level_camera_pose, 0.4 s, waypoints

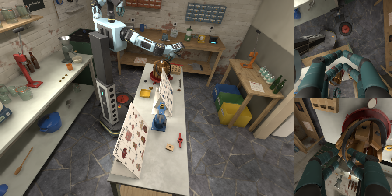R 273 745 1529, -40 81 42, -12 41 -91, 19, tips 19 -18 131, 19 18 131, -19 18 131, -19 -18 131. L -275 419 1891, 0 100 0, 47 0 88, 0, tips 19 5 130, 19 -8 131, -19 -6 130, -19 7 130. Base. Camera 1022, 4 66 75, 100 -6 0
R568686632460581542488541409019t500500500i500500500m500500500r500500500 L431605723500600500547500588000t500500500i500500500m500500500r500500500 B500500500

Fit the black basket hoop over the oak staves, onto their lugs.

R565694635459580544487542410020 Lt500498499i500504498m500503499r500497499
